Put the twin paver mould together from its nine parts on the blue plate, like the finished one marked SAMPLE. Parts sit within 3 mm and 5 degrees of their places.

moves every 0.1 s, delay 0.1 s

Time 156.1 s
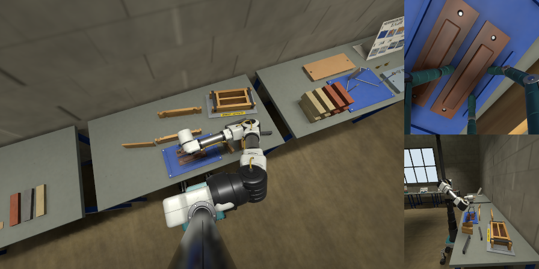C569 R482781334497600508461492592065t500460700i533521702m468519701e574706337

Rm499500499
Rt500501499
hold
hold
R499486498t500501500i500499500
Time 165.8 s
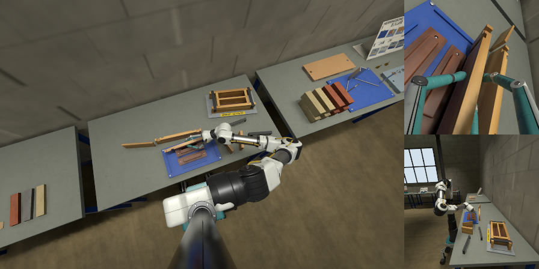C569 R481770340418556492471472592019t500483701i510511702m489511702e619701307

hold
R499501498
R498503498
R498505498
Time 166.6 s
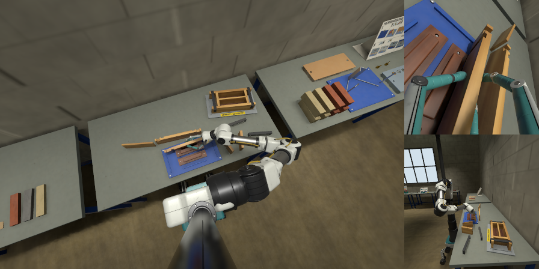C569 R480772339418556492472472592019t500483701i510511702m489511702e618702306

R498499496498500499500
R498499500494500498500
R497500504490500497500
R497501507486500497500
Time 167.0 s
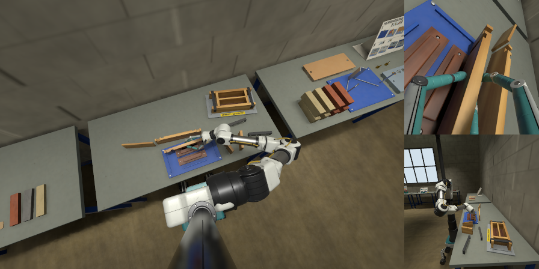C569 R480772339419557489471477593019t500483701i510511702m489511702e617702308

R497501509485500497500
R497501508488500497500
R497500506
R498500504496500498500
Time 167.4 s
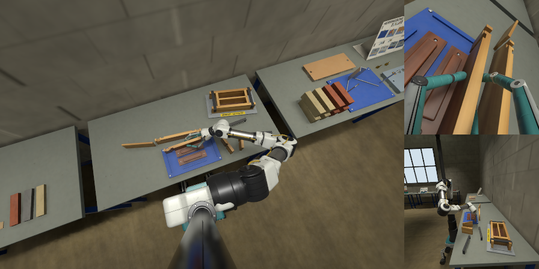C569 R480773341420557481471491595019t500483701i510511702m489511702e613703312

hold
R499501500
R499502499
hold
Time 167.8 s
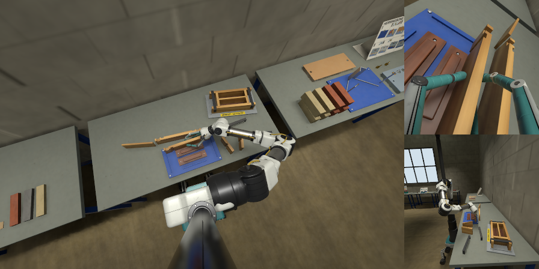C569 R479774342421558480471493595019t500483701i510511702m489510702e612704313

hold
hold
Rt500490499i510506500m490506500
Rt500493499i509505500m491505500
Rt500493498i509506499m491506499
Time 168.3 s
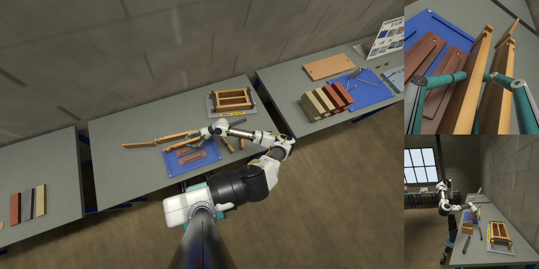C569 R479774342421558480471493595028t500479700i516513702m484512702e612704313

R499500498t500490499i510505499m490505499
Rt500490500i510503499m490503499
Rt500495501i508501499m492502499
Ri504499499m496500499
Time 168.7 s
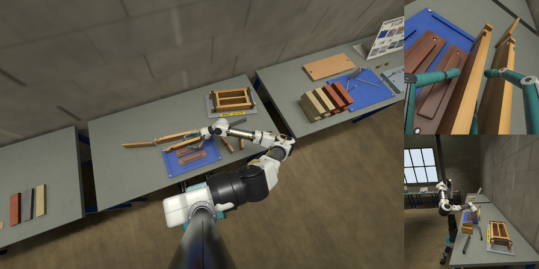C569 R479774342421558480471493595054t500467699i528519701m472518701e612704313

Ri502499499m498500499
Rt500501500
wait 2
R499488499t500502499i497498499m502498499
R498476500t500506498i492495498m508495498
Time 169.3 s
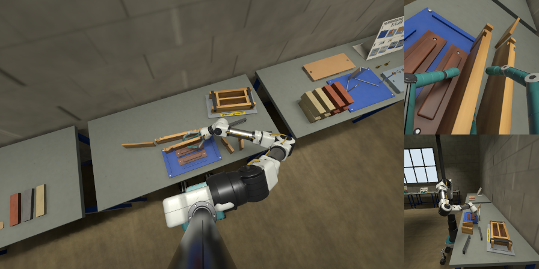C569 R479774342421558480471493595055t500469700i530518700m469518700e613704313

R494462505500501498500t500499500i498498500m502498500
R488455512500501496500m501500501e498485516
R477460524499502492500i502501501m499501501e483491527
R468469534499503488500
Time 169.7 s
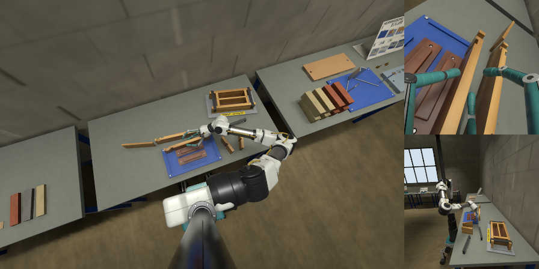C569 R477763344422560481472494596050t500469699i527515700m473516700e612700317

R465479537499504487500
R468485534499504488500
R479490523
R489494511500501495500
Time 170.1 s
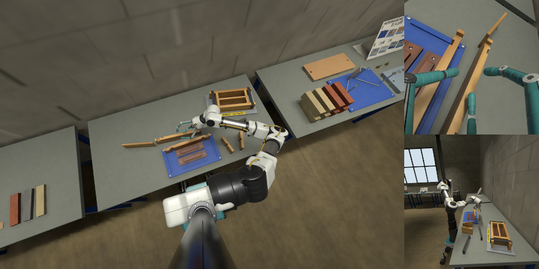C569 R468757355430569482475499597050t500468700i527516700m473516700e600701327

hold
hold
R499499499
hold
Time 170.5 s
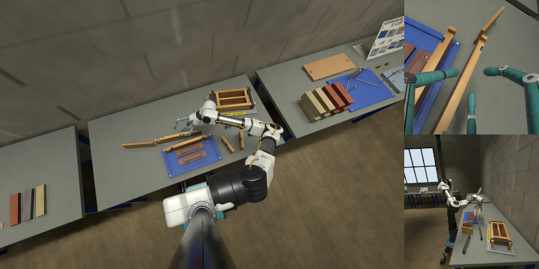C569 R467757358432571483475499597050t500468700i527516700m473516700e598701328

R498501498
R493510497500501501500
R489522496
R488534496
R490541497
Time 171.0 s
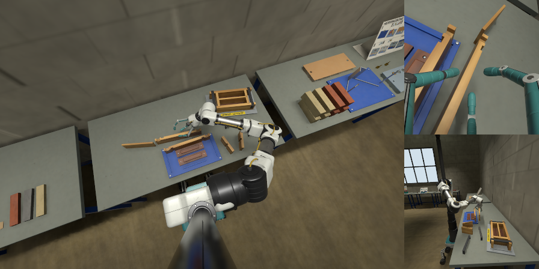C569 R465762357431570483476500597050t500468700i527516700m473516700e596704328

R494542497
R497538498
R499526499
hold
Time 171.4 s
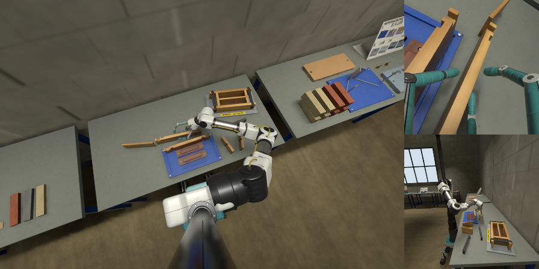C569 R463775357431570483476500597050t500468700i527516700m473516700e593709326

hold
hold
hold
hold
Rt500508502i492496502m508495502
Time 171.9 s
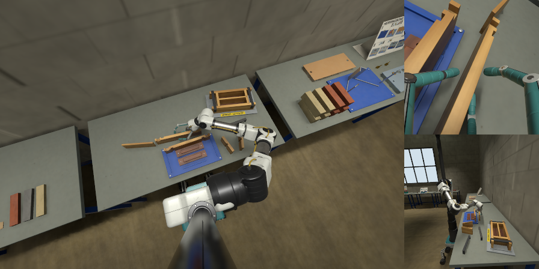C569 R463776357431570483476499597050t500468700i527516700m473516700e593709325

hold
Rt500509501i491495501m509495501
Rt500512499i489493499m511493499
Rt500513498i488493498m512493498
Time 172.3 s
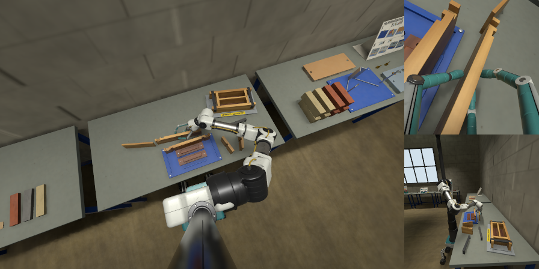C569 R463776357431570483476499597026t500480701i516510701m484510702e593709325

Rt500513498i488493498m512492498
Rt500515497i489490497m512490496
Rt500517496i493490498m507490497
Rt500518494i497491498m503490498
Ri499491498m500491498
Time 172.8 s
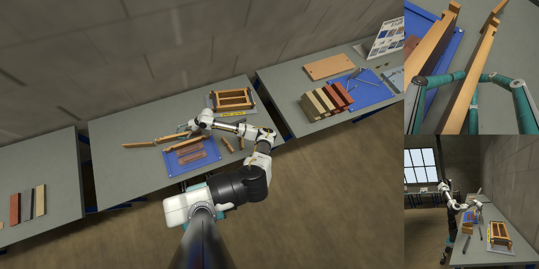C569 R463776357431570483476499597016t500481702i509509701m492509701e593709325

Rt500518494i501491499m499491499
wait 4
R499500499
hold
hold
R499487499
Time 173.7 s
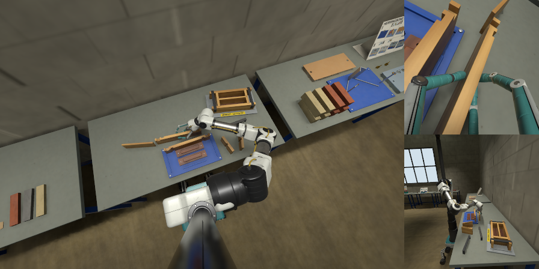C569 R463776357431570483476499597017t500482702i509510702m491510701e593709325

R499473499
R498454499
R499441499e510477512
R499435498
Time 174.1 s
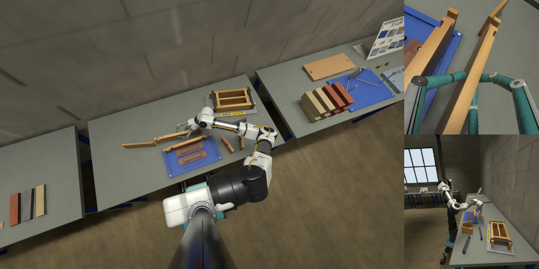C569 R463768357431570483476499597017t500482702i509510702m490510702e595706327

R500440498
R499457499
R499475499
hold
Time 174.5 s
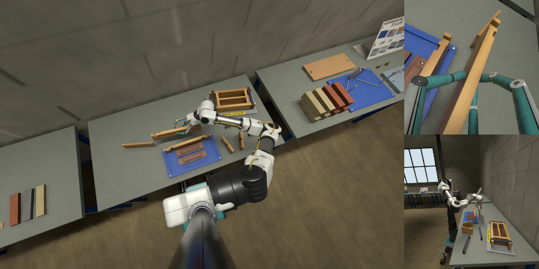C569 R463751357431570484476499597017t500482702i509510702m490510702e596700330

hold
hold
hold
B499500500
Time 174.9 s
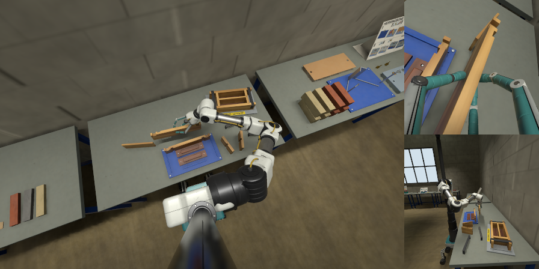C569 R463750357431570483476499597017t500482702i509510702m490510702e596700330

B491504500
B478510500
B464516500
B455520500
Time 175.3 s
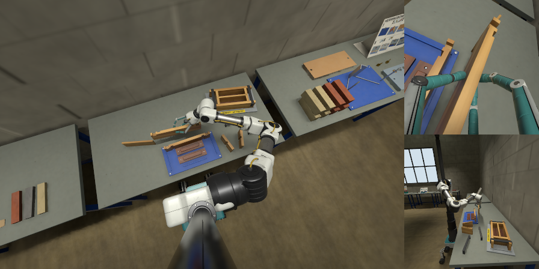C569 R462750355431570483476500597017t500482701i509510702m490510702e594700328

B454521500
B460518500
B473511500
B488504500
